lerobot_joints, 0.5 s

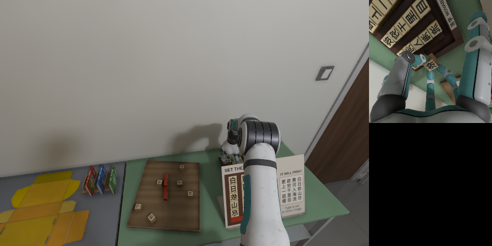R joints 21 54 72 0 53 -104, 675 -233 90, 0 0 -100, 11 99 0, 27, tips 0 -21 146, 102 -33 138, 13 18 147, -13 18 147, -102 -33 138. Torso joints 693. Base. Camera 30 167 876, 80 -16 -58, -20 -98 0
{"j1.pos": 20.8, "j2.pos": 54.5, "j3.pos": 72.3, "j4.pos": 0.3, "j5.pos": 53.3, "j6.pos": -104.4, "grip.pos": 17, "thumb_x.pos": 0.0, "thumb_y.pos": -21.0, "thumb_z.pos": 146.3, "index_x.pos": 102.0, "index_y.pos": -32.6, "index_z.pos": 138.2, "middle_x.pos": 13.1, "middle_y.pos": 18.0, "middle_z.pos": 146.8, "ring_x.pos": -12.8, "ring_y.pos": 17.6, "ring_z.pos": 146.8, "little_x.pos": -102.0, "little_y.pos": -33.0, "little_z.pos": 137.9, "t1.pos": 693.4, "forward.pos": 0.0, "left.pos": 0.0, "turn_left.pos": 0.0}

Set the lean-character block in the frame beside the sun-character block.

{"j1.pos": 21.1, "j2.pos": 57.5, "j3.pos": 71.6, "j4.pos": 0.4, "j5.pos": 50.6, "j6.pos": -105.1, "grip.pos": 8, "thumb_x.pos": 0.0, "thumb_y.pos": -17.4, "thumb_z.pos": 144.6, "index_x.pos": 101.9, "index_y.pos": -32.5, "index_z.pos": 138.3, "middle_x.pos": 12.7, "middle_y.pos": 16.9, "middle_z.pos": 145.6, "ring_x.pos": -12.5, "ring_y.pos": 14.7, "ring_z.pos": 145.7, "little_x.pos": -101.6, "little_y.pos": -32.9, "little_z.pos": 138.1, "t1.pos": 693.5, "forward.pos": 0.1, "left.pos": 0.0, "turn_left.pos": 0.0}
